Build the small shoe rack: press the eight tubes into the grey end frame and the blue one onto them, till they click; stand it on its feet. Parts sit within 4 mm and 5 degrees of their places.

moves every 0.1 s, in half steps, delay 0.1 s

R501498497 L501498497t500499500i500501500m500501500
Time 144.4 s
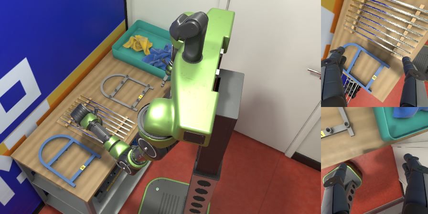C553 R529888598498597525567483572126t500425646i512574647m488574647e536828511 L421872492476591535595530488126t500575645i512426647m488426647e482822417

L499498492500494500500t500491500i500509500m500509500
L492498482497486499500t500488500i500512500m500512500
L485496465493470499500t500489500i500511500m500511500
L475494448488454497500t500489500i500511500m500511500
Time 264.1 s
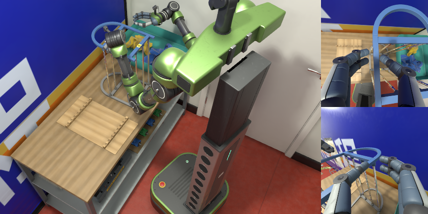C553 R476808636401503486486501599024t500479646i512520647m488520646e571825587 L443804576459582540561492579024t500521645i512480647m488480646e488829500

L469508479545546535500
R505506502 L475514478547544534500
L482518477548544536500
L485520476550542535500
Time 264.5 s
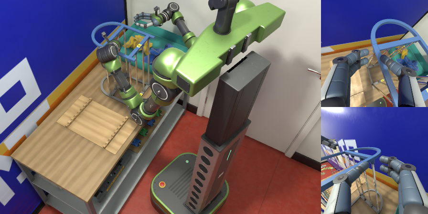C553 R477810637401500483483500599024t500479646i512520647m488520646e571824589 L438804574460561568581488558025t500522645i512479647m488479646e491835487

L491524473553538536500
R501498497 L495526474554536534500
L500526474554532534500
L502524475550528531500
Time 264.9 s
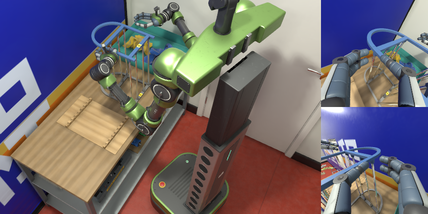C553 R478810637401500483483500599024t500479646i512520647m488520646e571824589 L436807571468532589593492536025t500522645i512479647m488479646e498839477

L504520479543520525500
L504514483534514518500
L504508489521508513500
hold
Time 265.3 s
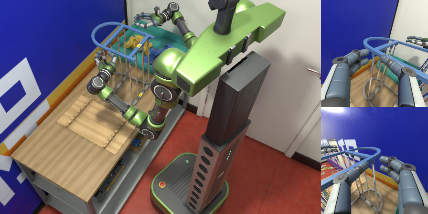C553 R478810637401500483483500599024t500479646i512520647m488520646e571824589 L437810568478505597597499522025t500522645i512479647m488479646e503840472

hold
L501500497
hold
hold
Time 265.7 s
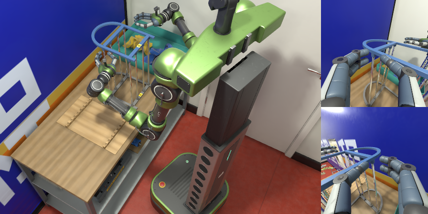C553 R478810637401500483483500599024t500479646i512520647m488520646e571824589 L437811567479500598598501521025t500522645i512479647m488479646e503840472

hold
R501504497e497504503 L502504499e496506502
R501516497e497514503 L502516499e496516502
R501530497e497530503 L502530499e496532502
R502546499e497542503 L501546497e498546501
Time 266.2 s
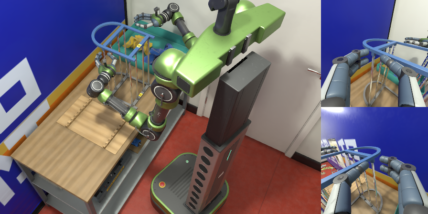C553 R478812637401500483483500599024t500479646i512520647m488520646e571825589 L437812567479500598598501521025t500522645i512479647m488479646e503841472

R502560499e499552503 L501560497e500554500
R502566499e499556503 L501566497e502558499
R501566497e498556501 L501566497e500558500
R503562497e499556503 L501562497e500558500
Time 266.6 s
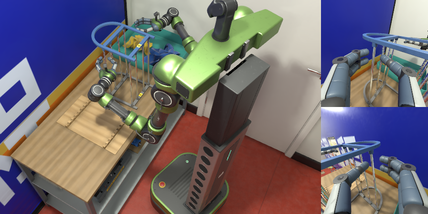C553 R477821637401500483483500599024t500479646i512520647m488520646e571832589 L437821567479500598598501521025t500522645i512479647m488479646e504848472

R503554497e499554503 L503556497e498556501
R501554497e497554503 L504554498e498556501
R501554497e497554503 L502554499e496556502
R501556497e497554503 L502556499e496556502
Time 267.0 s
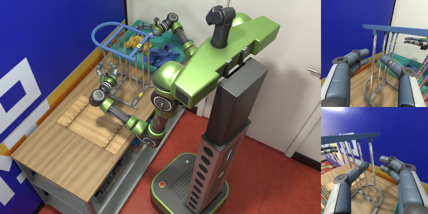C553 R478831637401500483483500599024t500479646i512520647m488520646e571842589 L437831567479500598598501521025t500522645i512479647m488479646e504857471

R502552499e497554503 L501552497e496556502
R502554499e497554503 L501554497e496556502
R502552499e497554503 L501552497e496556502
R501552497e497554503 L502554499e496556502
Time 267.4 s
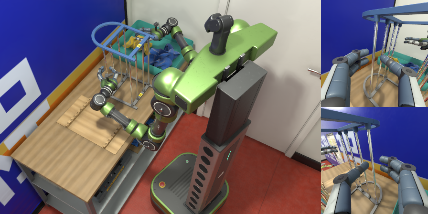C553 R478839637401500483483500599024t500479646i512520647m488520646e571850589 L437840567479500598598501521025t500522645i512479647m488479646e504866472

R501554497e499554503 L502554499e496556502
R501554497e499554503 L502556499e498556501
R501552497e499554503 L501552497e496556502
R501542497e497554503 L501542497e493556503
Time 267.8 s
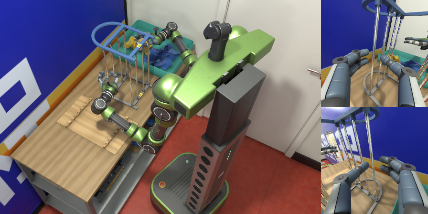C553 R477848637401500483483500599024t500479646i512520647m488520646e571859589 L437848567479500598598501521025t500522645i512479647m488479646e504875472

R501526497e497538503 L501526497e493540503
hold
hold
hold
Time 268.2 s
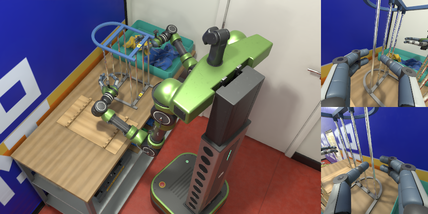C553 R477853637401500483483500599024t500479646i512520647m488520646e571866589 L437853567479500598598501521025t500522645i512479647m488479646e503882472

hold
hold
R500500496 L498500496 B500499500
R498500494 L497500493 B500497500
R496500491 L495500489 B501495500
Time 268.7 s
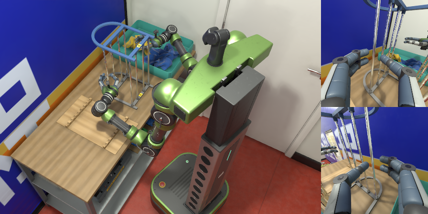C553 R477853637401500483483500599024t500479646i512520647m488520646e571866589 L437853567479500598598501521025t500522645i512479647m488479646e503882472

R494500487 L494500487 B501494500
R491500484 L492500486 B501493500
R488500481 L488500481 B501491500
R485498476 L486498478 B501490500
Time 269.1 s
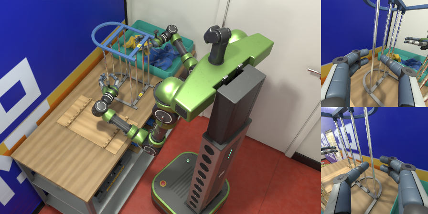C553 R478853638401500483483500599024t500479646i512520647m488520646e572867590 L437853567479500598598501521025t500522645i512479647m488479646e504882474

R484498474 L483498477 B501489500
R482498473 L483498475 B502488500
R481498471 L479500472 B502486500
R478500470 L478500470 B502486500
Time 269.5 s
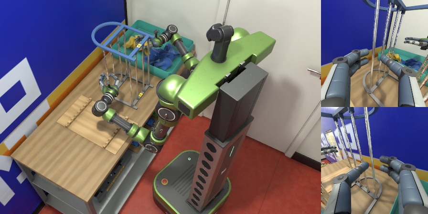C553 R478853638401500483483500599024t500479646i512520647m488520646e574868592 L437853568479500598598501521025t500522645i512479647m488479646e506882477

R478500468 L477500466 B502485500
R476498465 L476498465 B502484500
R475498463 L473498464 B502484500
R475500463 L474498465 B502484500
